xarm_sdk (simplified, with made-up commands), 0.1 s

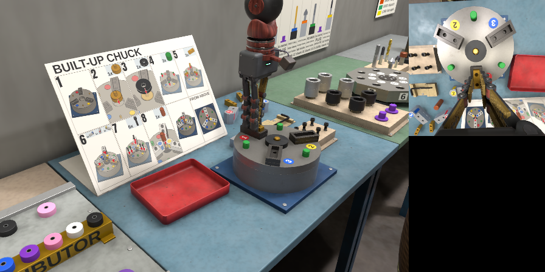R 525 245 124, 0 0 -100, -22 98 0, 16. Camera -93 780 507, 75 -47 -47, -53 -85 1
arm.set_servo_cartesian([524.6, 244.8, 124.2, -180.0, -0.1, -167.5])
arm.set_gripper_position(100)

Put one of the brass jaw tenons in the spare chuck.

arm.set_servo_cartesian([524.5, 244.8, 122.5, -180.1, -0.3, -167.5])
arm.set_gripper_position(166)
